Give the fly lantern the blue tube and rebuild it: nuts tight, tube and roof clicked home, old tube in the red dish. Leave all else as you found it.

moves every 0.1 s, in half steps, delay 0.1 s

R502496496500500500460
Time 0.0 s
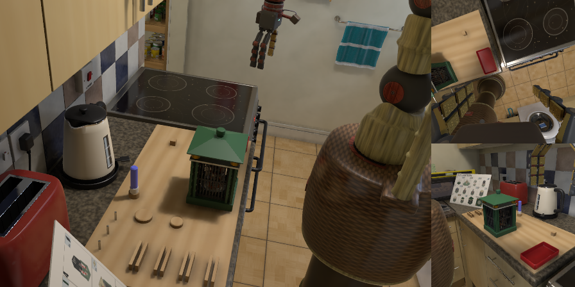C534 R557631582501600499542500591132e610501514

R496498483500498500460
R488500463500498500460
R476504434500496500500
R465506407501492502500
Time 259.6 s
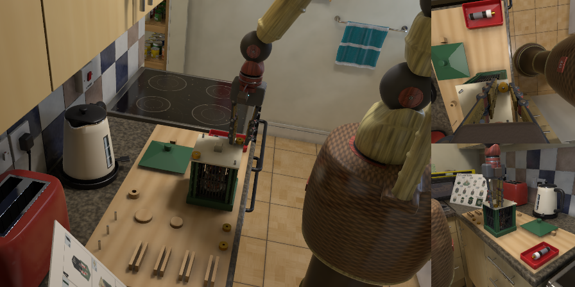C534 R538661504500600500599500487030e596505490

R503496500502384499500
R501496502501384502500
R503498500501384502500
R504498502500384500500
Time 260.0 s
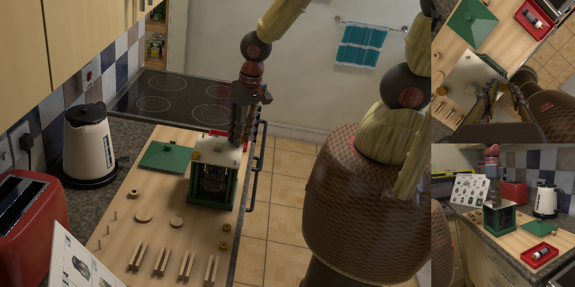C534 R538661503500600500576500565030e596505490

R504496502502384499500
R503496500500384500500
R503496500501384502500
R504498502501384502500
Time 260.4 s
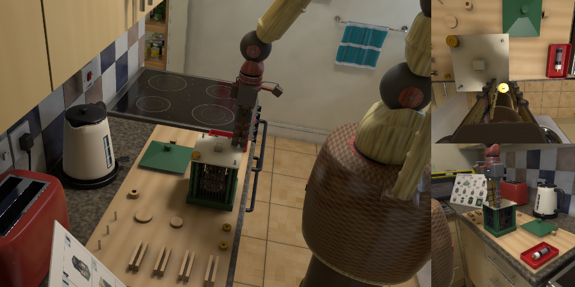C534 R538661503500600499503501600030e596505490

R504498502501384502500
R503498500500384500500
R501496502502384499500
R501496502503384500500
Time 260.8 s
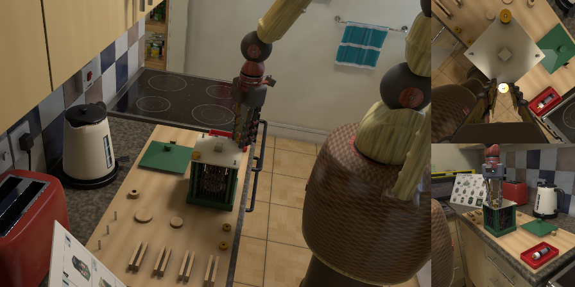C534 R538661503500600499428501569030e596505490

R503496500501384502500
R506498501500384500500
R504498502500384500500
R501498502500384500500
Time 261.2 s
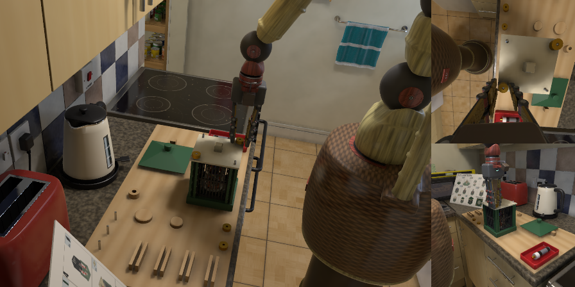C534 R538661503500600500400500493030e596505490

R503496500501384502500
R503496500501384502500
R504496502501392502482
R504496502500430500500
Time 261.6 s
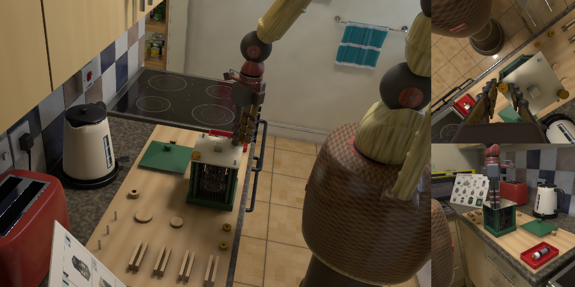C534 R538661503500600500438500422030e596505490

hold
hold
hold
R503498500
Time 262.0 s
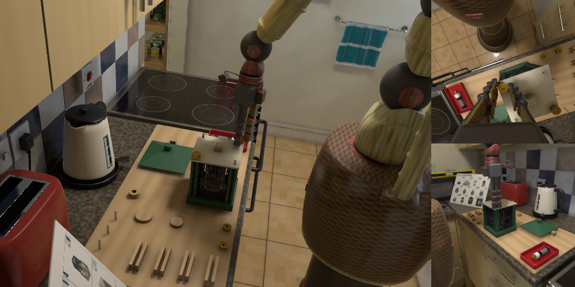C534 R538661503500600500455500410024e596505490

hold
hold
hold
hold
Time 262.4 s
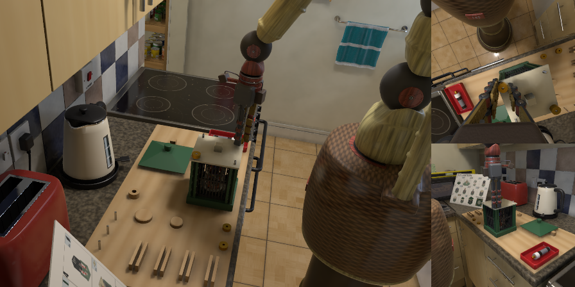C534 R538661503500600500455500411022e596505490

hold
hold
R503498500500546500500
R503498500500592500500
